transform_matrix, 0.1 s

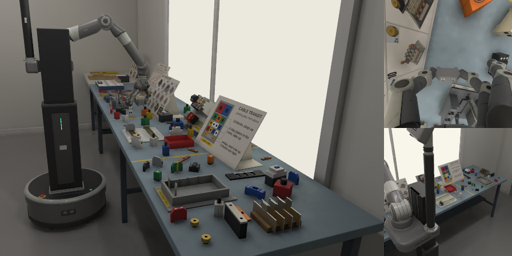R -78 -580 71, -2 6 -100, -26 96 7, 49, tips 0 -38 175, 30 97 175, 0 34 177, -30 99 175. Base. Camera -2484 -32 608, 89 -36 -29, -37 -93 3
matrix: -0.964 -0.265 -0.016 -0.078 -0.265 0.962 0.064 -0.580 -0.002 0.066 -0.998 0.071; gripper: 0.049; thumb: 0.000 -0.038 0.175; index: 0.030 0.097 0.175; middle: 0.000 0.034 0.177; ring: -0.030 0.099 0.175
base: 0.000 0.000 0.000

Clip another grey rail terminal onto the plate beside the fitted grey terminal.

matrix: -0.949 -0.314 -0.021 -0.065 -0.315 0.947 0.067 -0.576 -0.001 0.071 -0.997 0.123; gripper: 0.034; thumb: 0.000 -0.008 0.166; index: 0.030 0.095 0.176; middle: 0.000 -0.008 0.160; ring: -0.030 0.095 0.176
